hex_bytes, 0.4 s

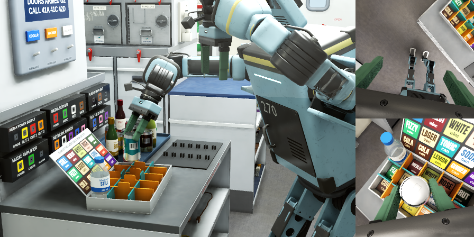R -151 443 1537, -45 84 -30, -56 0 83, 51. L 95 204 1309, 0 100 0, -33 0 94, 110. Base. Camera 639, 0 25 97, 100 0 0

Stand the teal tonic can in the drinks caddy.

7AE7DF88D800800800933800800800800800800000800800800
